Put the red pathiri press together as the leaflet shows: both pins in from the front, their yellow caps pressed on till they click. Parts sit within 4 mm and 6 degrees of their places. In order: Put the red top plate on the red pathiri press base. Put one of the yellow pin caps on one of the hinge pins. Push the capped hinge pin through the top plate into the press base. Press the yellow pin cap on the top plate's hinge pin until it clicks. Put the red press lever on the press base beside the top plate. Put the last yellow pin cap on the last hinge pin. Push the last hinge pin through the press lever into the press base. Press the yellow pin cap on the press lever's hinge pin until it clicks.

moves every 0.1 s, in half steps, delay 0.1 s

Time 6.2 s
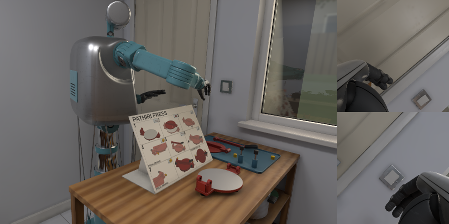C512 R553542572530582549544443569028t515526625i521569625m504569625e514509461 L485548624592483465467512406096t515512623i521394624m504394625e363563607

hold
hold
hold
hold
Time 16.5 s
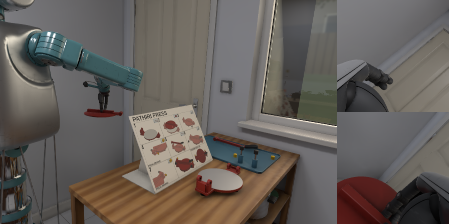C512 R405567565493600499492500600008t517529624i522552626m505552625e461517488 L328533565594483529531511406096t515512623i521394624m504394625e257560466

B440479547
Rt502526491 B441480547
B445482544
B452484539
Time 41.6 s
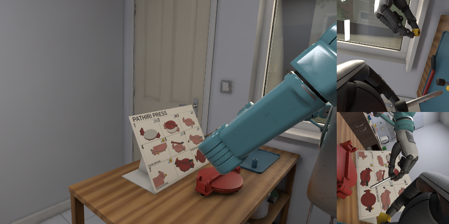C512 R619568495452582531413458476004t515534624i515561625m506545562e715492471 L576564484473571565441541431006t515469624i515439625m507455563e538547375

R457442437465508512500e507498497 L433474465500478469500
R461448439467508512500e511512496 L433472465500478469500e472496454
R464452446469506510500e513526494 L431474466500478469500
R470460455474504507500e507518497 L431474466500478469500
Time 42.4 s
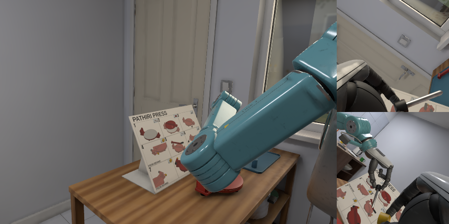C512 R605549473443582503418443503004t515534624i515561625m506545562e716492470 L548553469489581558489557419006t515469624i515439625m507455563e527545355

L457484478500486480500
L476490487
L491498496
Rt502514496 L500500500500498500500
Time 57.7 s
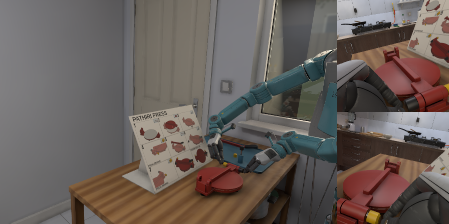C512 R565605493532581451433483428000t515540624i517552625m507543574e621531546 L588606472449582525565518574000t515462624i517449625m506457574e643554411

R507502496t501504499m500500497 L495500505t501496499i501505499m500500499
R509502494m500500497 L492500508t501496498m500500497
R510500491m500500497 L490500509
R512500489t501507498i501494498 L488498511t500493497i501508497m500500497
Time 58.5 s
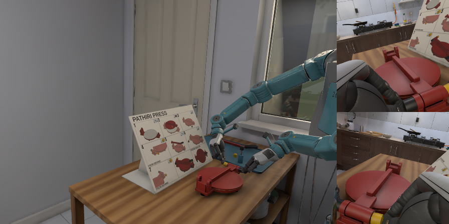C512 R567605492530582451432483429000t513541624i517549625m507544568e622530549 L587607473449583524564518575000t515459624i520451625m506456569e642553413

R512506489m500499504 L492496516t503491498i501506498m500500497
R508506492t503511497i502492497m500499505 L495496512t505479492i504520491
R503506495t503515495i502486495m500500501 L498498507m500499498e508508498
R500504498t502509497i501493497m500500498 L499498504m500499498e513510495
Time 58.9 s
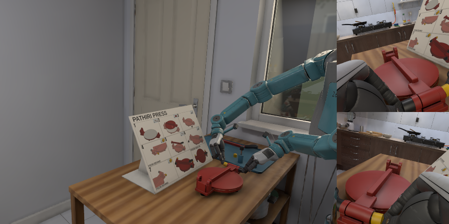C512 R567605492530582451432483429000t513541625i517551626m507543570e622530548 L587606473449582524564518575000t513459624i517451625m506456565e641552413

R498502500t502502499i500501500m499500500 L503498503m500499498e511508495
R497502503t503515495i502487495m500500501 L504498501
R495502505t504522491i504478491m500500498 L506500499
R493500506 L507500496
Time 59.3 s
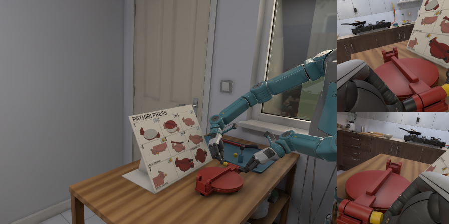C512 R566605492532581451433483428000t513542625i516552626m506543570e621531547 L587606473449582525565518574000t512459624i517451625m506455563e643554412

R495500505t504513495i503486494m500500497 Lt504499501i500498501m500500501
R497500503t504500500i500501500 Lm500501505
Rt504509497i500492497m500500502 L501500498t503495499i500502500m500501507
Rt504521492i502479491m500501500 Lt502494498m500501503
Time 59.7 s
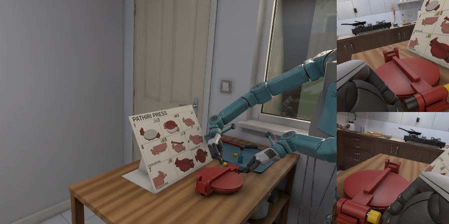C512 R565606493532581451433483428000t513543624i519551626m506544567e621531546 L588606473449582526565518574000t513460625i517449626m506456565e643554411

Rt504521491m500501498 L500500500m500500501
Rt503512496i502487495m500500497 Lt502496498i501502499m500500501
Rt503499500i500502501m500500498 Lt502497499m500500502
Rm500499503 Lt502498499i501500500m500500503
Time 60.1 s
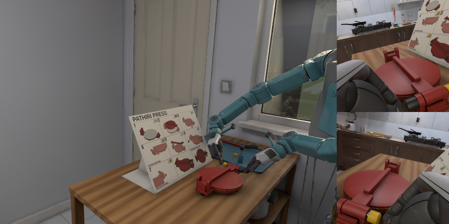C512 R565606493532581451433483428000t511542624i517550625m506544566e621531546 L588606473449582525565518574000t513460625i517450625m506456569e644554411

Rt503503499i501498500m500500505 Lt502498499i500498500m500500503
Rt502504498m500500504 Lm500500503
Rt502499499i500503500m500500503 Lt501497499
Rt502489500i499511501m500500503 Lt501496499i500499500
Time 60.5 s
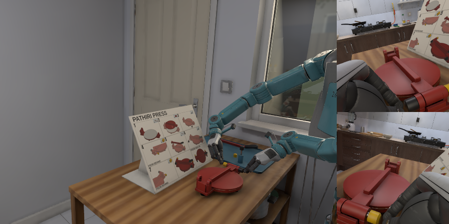C512 R565606493532581451433483428000t513541624i517552626m506544570e621531546 L588606473449582525565518574000t514461625i518450625m506456572e644554411

Rt502485500i499516500m500500504
Rt501487500i499513500
hold
Ri499502500
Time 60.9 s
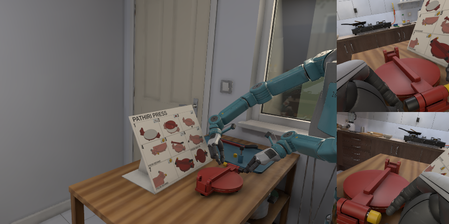C512 R565606493532581451433483428011t515528624i516565626m506544574e621531546 L588606473449582525565518574000t513461625i518451625m506456573e644554411

Ri499501500
R502500500
R509500494t500500501 Li500498500
R516502488 Lt501497499
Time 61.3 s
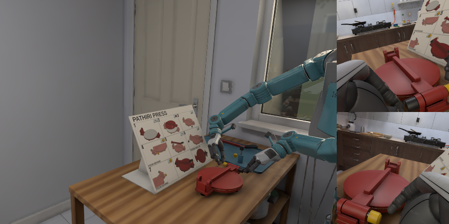C512 R565605493532581451433483428015t515526624i515568626m506544574e621531546 L588606473449582525565518574000t513461625i518451625m506456573e644554411

R516502488t500501500
R512500491
R507500494 Lt501496499
Lm500500499
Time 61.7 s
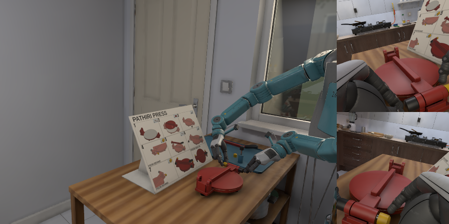C512 R568606491532581451433483428015t515526624i515568626m506544574e622531549 L588606473449582525565518574000t513462624i518451625m506456573e644554411

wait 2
Lt501497499
Rt500504500i500494500
hold
Ri500494500
Rt500503500i500494500 Lt501496499
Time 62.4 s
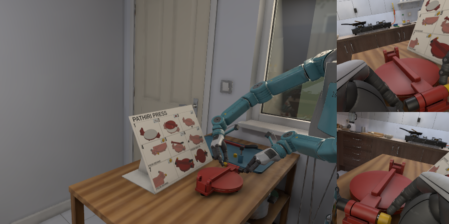C512 R568606490532581451433483428010t515529624i515564626m506544574e622531549 L588606473449582525565518574000t513462624i518451625m506456572e644554411

Rt500503500i500494500
Rt500501500i500498499
Rt500503499i501495498 Lt501497499m500500499
Rt501507498i502491497m500500497
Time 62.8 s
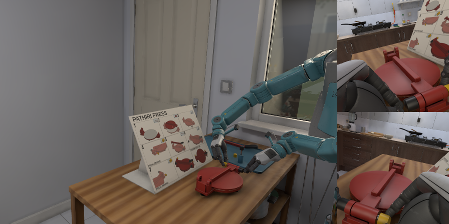C512 R568606490532581451433483428007t515530624i515560627m506544574e622531549 L588606473449582525565518574000t513461624i518451625m506456572e644554411

Rt501510497i502488496
Rt501510497m500500497 Li500498500
Rt501510497m500500497 Lt501496499
R499500502m500500497
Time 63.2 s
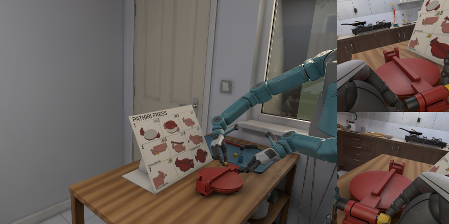C512 R568606490532581451433483428005t515531624i516559625m506544571e622531549 L588606473449582525565518574000t513462624i518451625m506456572e644554411

R497500503m500500497
R497500503 Lt501497499
R497500503m500500497
Li500498500
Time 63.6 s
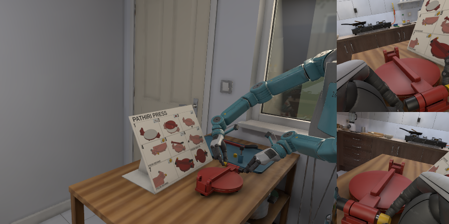C512 R568606491532581451433483428005t515531624i516559625m507544568e622531548 L588606473449582525565518574000t513461624i518451625m506456572e644554411

hold
Rm500500497 Li500498500m500500499
Li500498500
Li500498500
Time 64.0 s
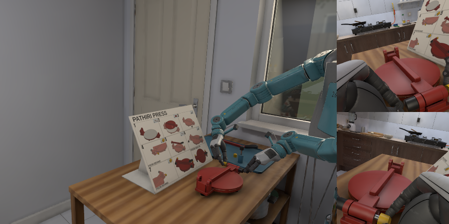C512 R568606491532581451433483428006t515531624i516559625m507544564e622531548 L588606473449582525565518574000t513462624i518451625m506456571e644554411

Li500498500
Li500498500
Li500498500
R499500502t501513497i502487496m500501499 Li500498500
R497500505t501514496i502486495 L498500500
R493500506 L497500503
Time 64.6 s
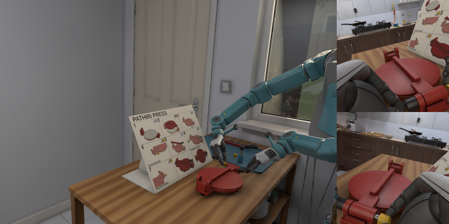C512 R568606491532581451433483428006t515531624i516559626m507544563e622531548 L588606473449582525565518574000t513462624i518451625m506456571e644554411

R491500506t501511497i502488496 L497500503
R491500506t501507498i501493498 L497502503
R492500508t501506498m500500501
R492500508i501493498
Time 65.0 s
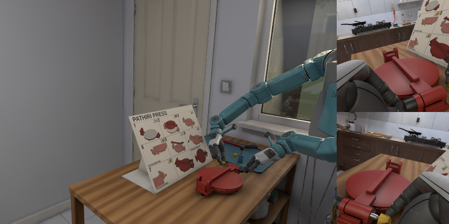C512 R566606492532581451433483428006t515531624i516559626m507545563e621531547 L588606473449582525565518574000t513462624i518451625m506456571e643554411

R490500509
R493500506 Li500497500
Li500497500
R499502502 Li500497500
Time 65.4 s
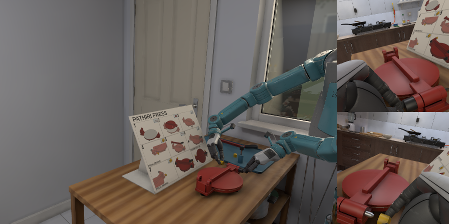C512 R564606494532581451433483428006t515531624i516559626m507545563e620532545 L588606473449582525565518574000t513462624i518451625m506456571e643554411

Li500497500
Li500497500
R500500500 Li500497500
Li500497500
Li500497500
Li500497500
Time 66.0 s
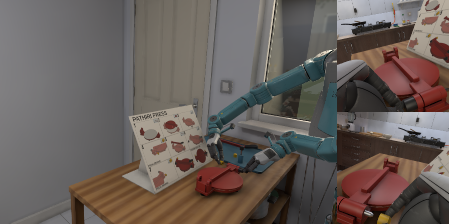C512 R564606494532581451433483428006t515531624i516559626m507545563e620532544 L588606473449582525565518574000t513462624i518451625m506456571e643554411

R500500500 Li500497500
R503500495500500502500 Lt501497498i500497500
R504500493503498503500 Li500497500
R506500492 Lm500500499
R504498493502498501500 Lt501496499i501498500
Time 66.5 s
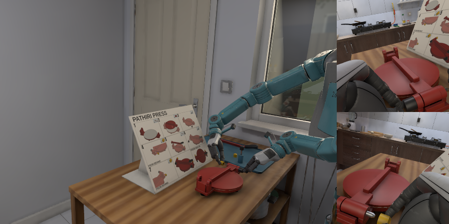C512 R565606493531582452434483427006t515531624i516559626m507545563e621531545 L588606473449582525565518574000t513462623i518451625m506456571e643554411

R504500493 Lm500500498
R505500495 Li500498500
R505500497
R503500497
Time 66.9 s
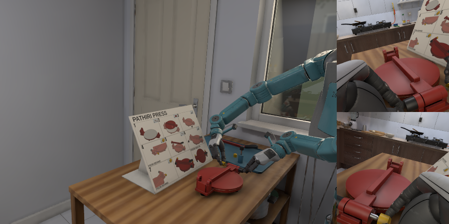C512 R566606492531583453434483427006t515531624i516559626m507545563e621531547 L588606473449582525565518574000t513462623i519451625m506456569e644554411

R505500495
R507500494
R509500494
R509500494
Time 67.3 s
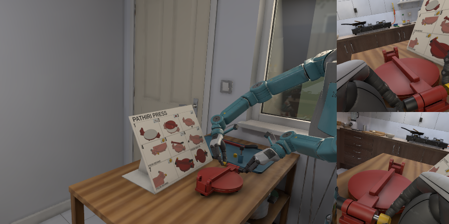C512 R567606491531583453434483427006t515531624i516559626m507545563e622530548 L588606473449582525565518574000t513462623i519451625m506456569e644554411

Lt501497499
hold
Li501497500
hold
Rt500505499i501495499m500500501 Li500497500
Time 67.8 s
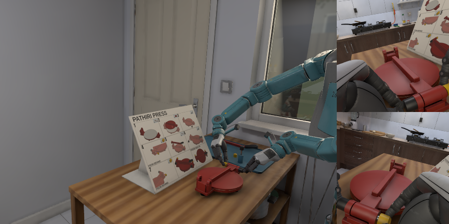C512 R568605490531583453434483427006t515531624i516559626m507545563e622530549 L588606473449582525565518574000t513462623i519451625m506456569e644554411

Rt500501500i500499500m500500501 Li500497500
Rt500499500i500501500m500500499 Li500497500
Rt500499500m500500499 Li500497500
Rt500498500i500502500 Li500497500
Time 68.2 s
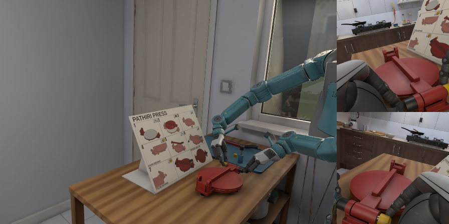C512 R568605490531583453434483427008t515530624i516560626m507545563e622530549 L588606473449582525565518574000t513462623i519451625m506456569e644554411

Rt500497500i499502500 Li500497500
Ri499502500 Li500497500
Rt500499500i499504499m500499504 Li500497500
Rt500501500m500500504 Li500497500
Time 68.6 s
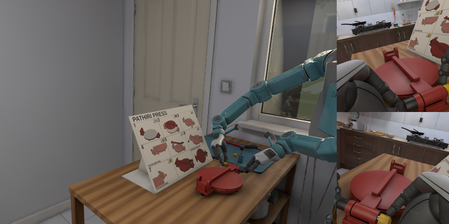C512 R568605490531583453434483427012t515527624i515562626m507545563e622530549 L588606473449582525565518574000t513462623i519451625m506456569e644554411

Rm500497506 Li500497500
R498502500i500501500m499499506 Li500497500
R491502506 Li500497500
R486502512m500501504 Li500497500
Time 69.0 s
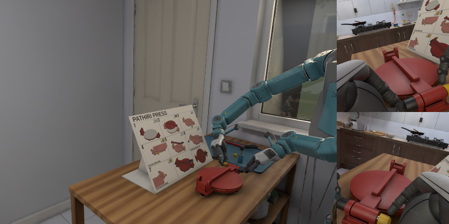C512 R568606490531583453434483427011t515528624i515566625m506543571e622530549 L588606473449582525565518574000t513462623i519451625m506456569e643554411

R483502514 Li500497500
R484502512 Li500497500
Rm500500501 Li500497500
R497500503 Li500497500
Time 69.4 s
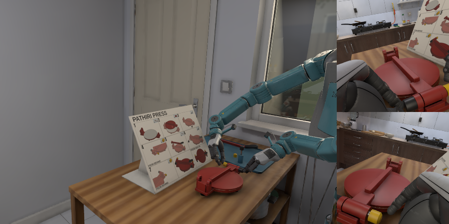C512 R565606493531583453434483427012t515528624i515566625m507543573e621531546 L588606473449582525565518574000t513462623i519451625m506456569e644554411

Li500497500
Li500497500
Rt500503500i500497500 Li500497500
Rt500504500i500495500 Li500497500
Rt500504500 Li500497500
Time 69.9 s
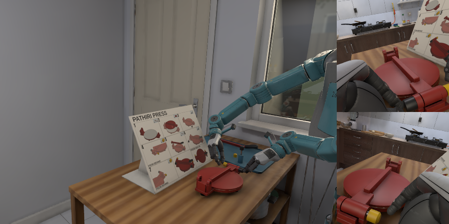C512 R565606493531583453434483427010t515529624i515564625m507543574e621531545 L588606473449582525565518574000t513462623i519451625m506456569e644554411

Rt500504500i501495500 Li500497500
Rt500503500i501495500 Li500497500
Rt500503500i501495500 Li500497500
Rt500503500i500495500 Li500497500
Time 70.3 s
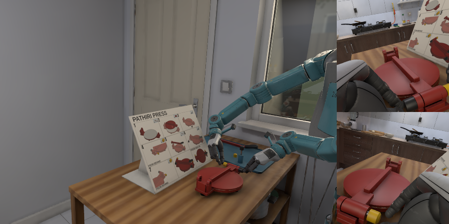C512 R565606493531583453434483427002t515534624i516558626m507543574e621531545 L588606473449582525565518574000t513462623i519451625m506456569e644554411

Rt500504500i500495500
Rt500504500i501495500
Rt500504500
Rt500504500
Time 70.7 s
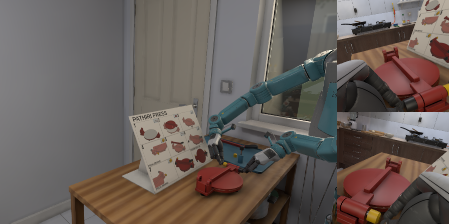C512 R565606493531583453434483427000t515538624i517553626m507543574e621531545 L588606473449582525565518574000t513462623i519451625m506456569e644554411

Rt500504500 Le487492499
Rt500502500i500498499 Le478484501
Rt500506498i501492497m500500499
R502498500t500504498i500494498m500500497 L499498502
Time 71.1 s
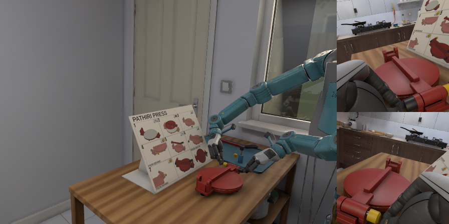C512 R565606493531583453434483427000t515540625i517552626m507543574e621531545 L588606473448582525565518574000t513462623i519451625m506456569e641553411

R506498499
R509498496m500500497 L495498505
R510500491m500500497 L490498511e504500509
R510500491 L487498514e505500513
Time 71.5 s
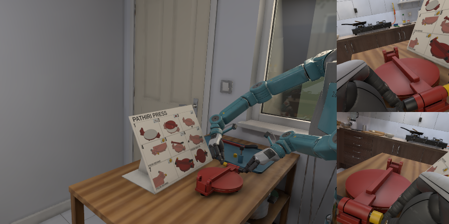C512 R566606492531583453434483427000t515540624i517551625m507543571e621531547 L588606473449582525564518574000t513462623i519451625m506456569e641552412

R512502489t501511497i502488496 L483498516i501496500
R513504486t503518493i504481492m500501498 L480498519i501496500
R515504486t503519492i504480491m500500497 L480498521i501496500e490486517
R515506486m500500497 Li501495501
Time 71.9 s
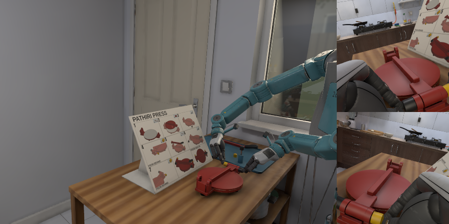C512 R567605492529584453433483428000t514541624i517550625m507544568e622530549 L587606473449583524564518575000t513462624i518452624m506456569e642552413

R513506486m500500497 Lt500497499i501495501
R510506489 L485498516i501495501
R504506493t504517493m500501498 L489498513i501495501e506504501
R501506498 L492498510i501495501e510508498
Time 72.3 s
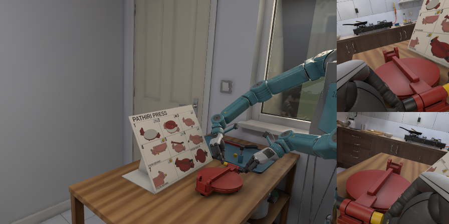C512 R567605492529583453433483428000t513542623i517550625m507544564e622530549 L587606473449583524564518575000t513462623i518452625m506456569e641552413

R500504500 L496498507i501495501e512508497
R497504503 L499498504i501496500e511506495
R495502503m500500499 L500498502i501496500e511506495
R493502506 L502498500i501497500e511508493
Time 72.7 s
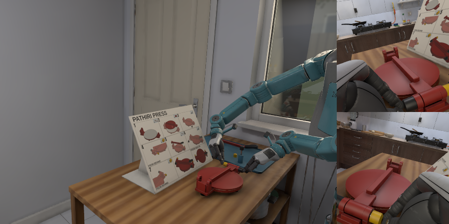C512 R566606492531583453434483427000t514542623i517550625m507545563e621530547 L588606473449582525564518574000t513462623i519451625m506456569e643554412

R493500506 L503498497i500497500e511508493
Lt501497499i500497500
Li500497500
Li500497500
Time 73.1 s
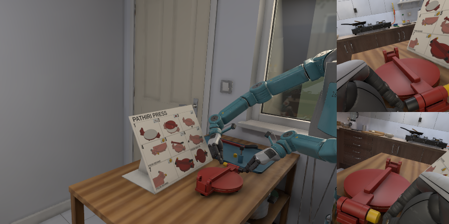C512 R565606493531583453434483427000t514542623i517550625m507545562e621531546 L588606473449582525565518574000t513461623i519451625m506456569e645555411

Rt502509497i502489496m500501498 Li500497500
Rt502505498i502493498 Li500497500
Rt502499499i501500499m500499502 Li500497500
Rt501491500i498515502m500500507 Li500497500
Rt500486500i498519501m500499508 Li500498500
Rm500500506
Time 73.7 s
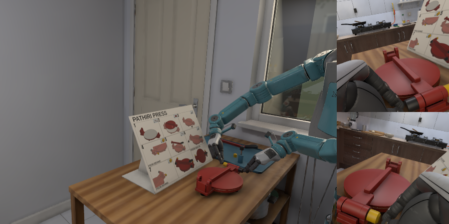C512 R565606493531583453434483427000t515537624i518551625m507545564e621531546 L588606473449582525565518574000t513461623i519451625m506456569e645555411

Rt500492500m499500506 Li500498500
Ri499504499m500499504
Rt501500500m500499504
R502500500m500500502
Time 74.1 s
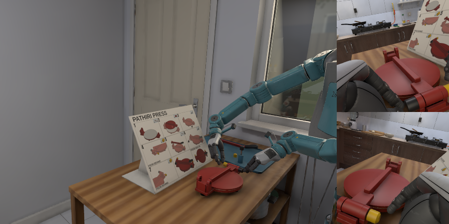C512 R565606493531583453434483427016t514526624i516568626m506544572e621531546 L588606473449582525565518574000t513461623i519451625m506456569e645555411

R509502494m500500501
R516502488
R517502486
R514500488 Lt501497499
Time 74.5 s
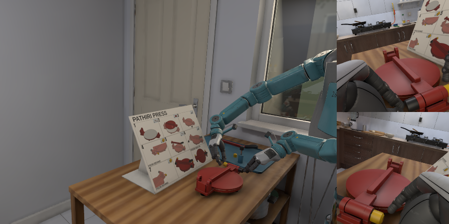C512 R567606492531583453434483427015t515526624i515568626m506544574e622530548 L588606473449582525565518574000t513461623i519451625m506456569e645555411

R509500494
hold
hold
Rt500499501
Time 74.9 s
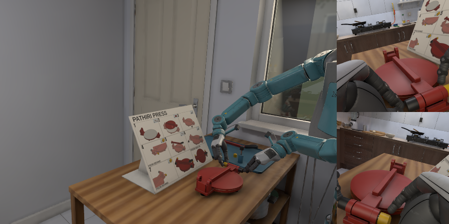C512 R569606490531583453434483427015t515526624i515568626m507544574e622530549 L588606473449582525565518574000t513461623i519451625m506456569e645555411

Rt500503500i500495500
Rt500504500
Rt500505500i500495500
Rt500504500i500495500
Rt500503500i500495500
